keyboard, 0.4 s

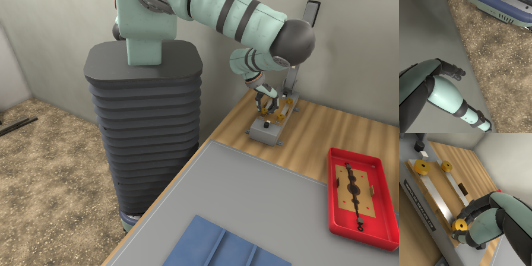R 248 526 770, -1 100 0, 98 1 -20, 17, tips 13 24 104, 21 53 105, 6 53 105. L -321 866 1253, -72 67 18, -69 -71 -12, 81, tips 13 10 103, 18 -89 104, 3 -89 105. Base. Camera 1366, 2 64 77, 100 -3 0

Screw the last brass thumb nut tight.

R> d1 r1 w2 e27 x14 thumb 0 -16 6 index 1 8 3 middle 0 7 3 L> r1 s1
